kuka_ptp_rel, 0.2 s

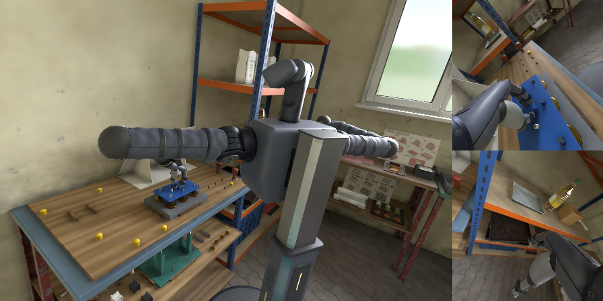R joints 99 107 -91 129 -100 63 -158, 391 -430 229, 0 0 -100, 100 5 0, 96, tips 15 -12 123, 21 106 124, 4 106 125, -13 107 122, -28 104 102. L joints 44 96 -68 129 104 -38 -42, 345 305 101, 0 0 -100, -48 88 0, 12, tips 15 -33 124, 24 -60 125, 6 -60 125, -10 -43 56, -22 -41 51. Torso joints 712. Base. Camera -585 569 632, 84 -44 -33, -42 -90 12

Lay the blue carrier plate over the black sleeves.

R: PTP_REL {A1 -0.01, A2 -0.06, A3 -0.01, A4 -0.04, A5 -0.02, A6 0.00, A7 0.02}
L: PTP_REL {A1 -0.06, A2 -0.08, A3 -0.06, A4 -0.08, A5 -0.07, A6 0.07, A7 -0.03}
L: GRIP(16.7)
L: SET_thumb({thumb_x -0.1, thumb_y 5.4, thumb_z 0.5})
L: SET_index({index_x 0.3, index_y -4.3, index_z 0.4})
L: SET_middle({middle_x 0.2, middle_y -4.4, middle_z 0.7})
